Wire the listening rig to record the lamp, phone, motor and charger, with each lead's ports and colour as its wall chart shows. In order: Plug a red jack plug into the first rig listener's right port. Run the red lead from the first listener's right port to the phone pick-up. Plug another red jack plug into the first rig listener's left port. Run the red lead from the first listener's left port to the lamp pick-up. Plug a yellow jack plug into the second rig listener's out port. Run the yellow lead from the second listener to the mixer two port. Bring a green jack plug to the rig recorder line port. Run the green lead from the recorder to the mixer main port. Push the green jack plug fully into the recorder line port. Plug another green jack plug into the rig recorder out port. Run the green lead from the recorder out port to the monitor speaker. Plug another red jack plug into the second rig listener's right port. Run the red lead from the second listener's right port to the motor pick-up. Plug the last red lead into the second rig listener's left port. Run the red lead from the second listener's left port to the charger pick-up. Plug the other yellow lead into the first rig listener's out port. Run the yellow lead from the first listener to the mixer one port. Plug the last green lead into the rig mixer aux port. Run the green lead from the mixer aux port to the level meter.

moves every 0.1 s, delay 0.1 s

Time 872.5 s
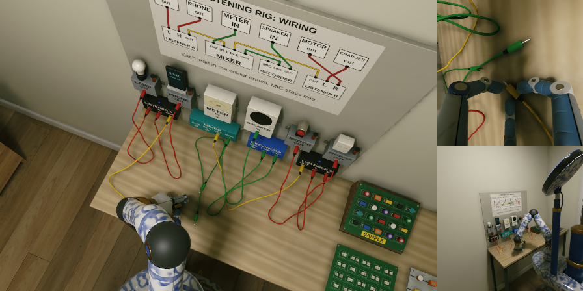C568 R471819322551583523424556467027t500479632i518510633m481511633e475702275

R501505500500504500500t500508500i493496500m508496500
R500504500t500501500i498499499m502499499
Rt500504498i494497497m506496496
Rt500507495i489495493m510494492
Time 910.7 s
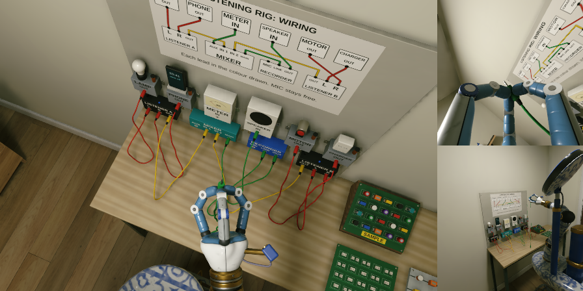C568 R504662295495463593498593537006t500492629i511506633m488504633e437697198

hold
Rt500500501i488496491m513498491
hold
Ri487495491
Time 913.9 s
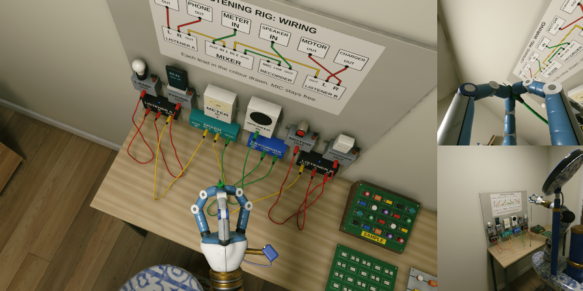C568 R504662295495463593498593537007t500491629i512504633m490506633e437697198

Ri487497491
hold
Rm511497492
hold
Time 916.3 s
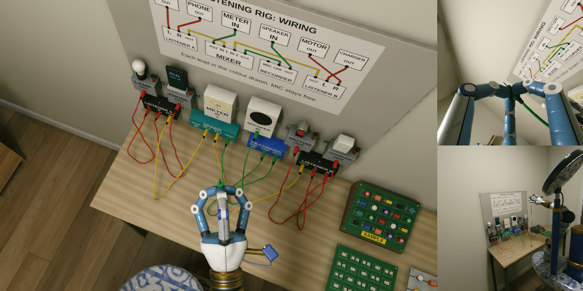C568 R504662295495463593498593537007t500491629i512505633m489506633e437697198

hold
Ri485498490m511495492
hold
hold
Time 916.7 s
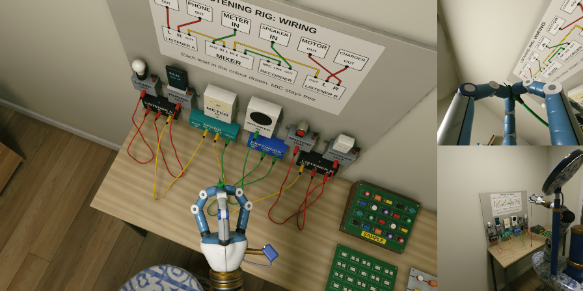C568 R504662295495463593498593537007t500491629i512505633m489506633e437697198

Rm512496491
Ri487497490
hold
Rm512497492
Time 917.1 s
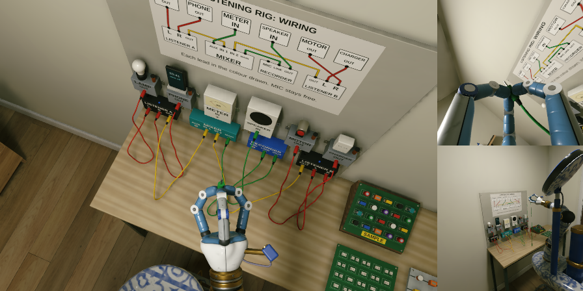C568 R504662295495463593498593537006t500491629i511506633m488504633e437697198

Ri487497491
hold
hold
Rt500500501
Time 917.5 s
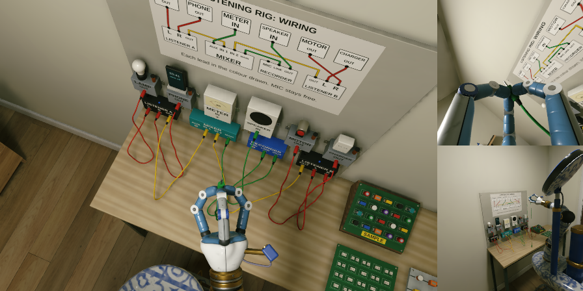C568 R504662295495463593498593537006t500491629i511506633m488504633e437697198

Ri488497491
Rm512498492
hold
hold
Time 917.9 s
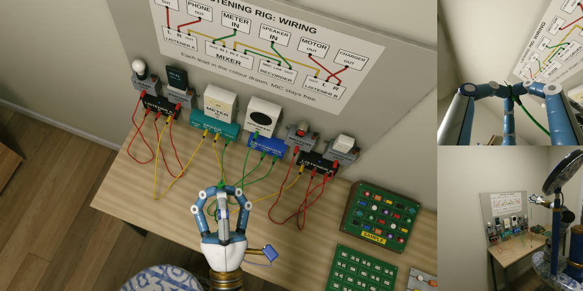C568 R504662295495463593498593537006t500491630i511506633m488504633e437697198

hold
hold
hold
hold
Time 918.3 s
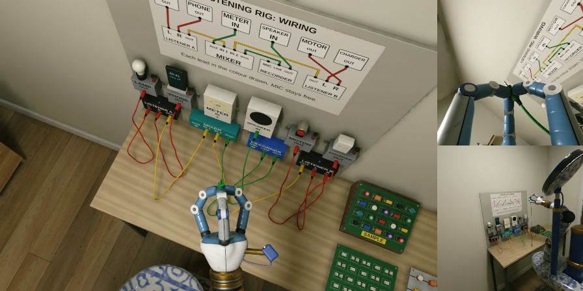C568 R504662295495463593498593537006t500491629i511506633m488504633e437697198

hold
hold
Ri488496491
hold
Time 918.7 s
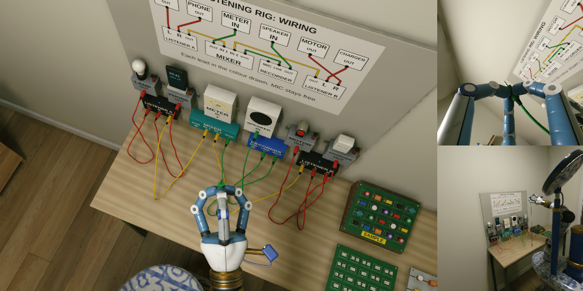C568 R504662295495463593498593537006t500491629i511506633m488504633e437697198

hold
hold
hold
hold
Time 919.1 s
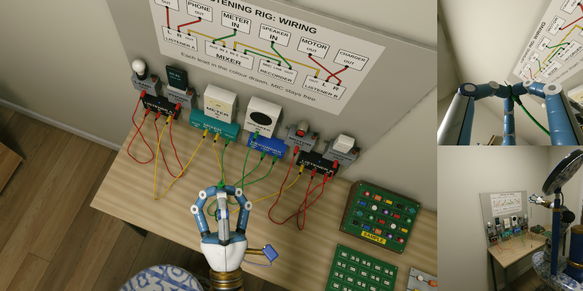C568 R504662295495463593498593537006t500491630i511506633m488504633e437697198

R497504510493498499500
R493509520485496497500m512499492
R487514526479495495500
R481519528474494494500i489496491
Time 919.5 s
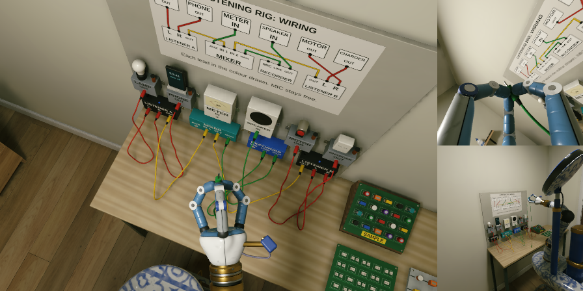C568 R503665300491473596499596527006t500491630i511506633m488504633e439695199

R475521527471494493500
R471522524471493493500
R467523521470493493500i488496491
R466524519470493493500
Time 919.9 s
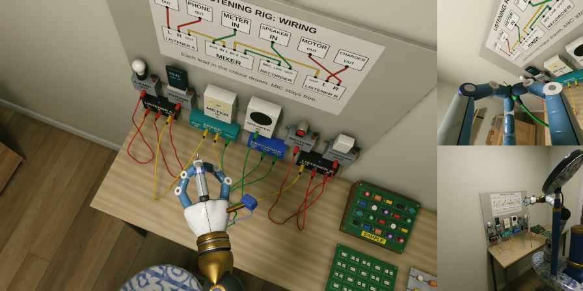C568 R491675312481515597508599486007t500491630i512505633m489505633e442692205

R465524519470493493500m512498492
R465523518470493493500
R464524518472494494500
R462526519476496495500
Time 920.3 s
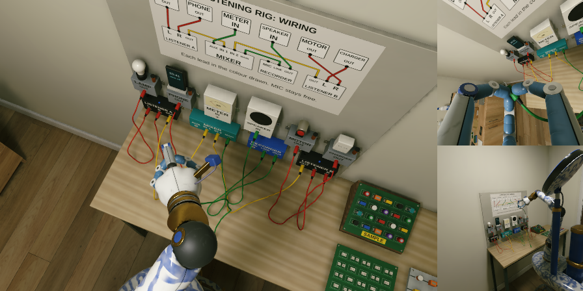C568 R476687320475559577521581445006t500491630i512505633m489505633e447689215

R460531520487502499500
R460536521497508503500
R468543520501510505500
R482550521502511505500e482505492
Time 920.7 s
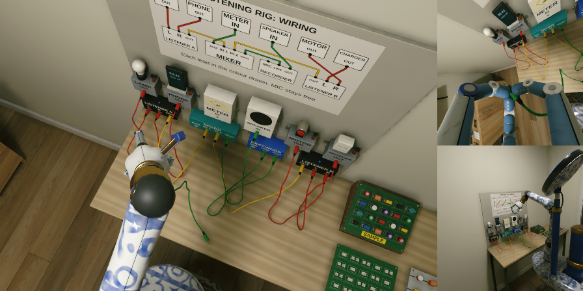C568 R458701328478575562521566428006t500491630i512505633m489505633e449688219

R500553520502511505500m511498493e487503496
R516552517502511505500e496501500
R528551514503511505500i488496491
R534550512503512505500
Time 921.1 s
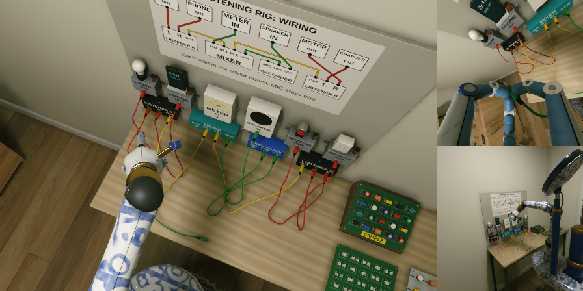C568 R457724337482572567504568427006t500491630i512505633m489505633e445689218

R536548511502512505500
R536548512502512505500
R535549514502512505500
R532549516502512504500
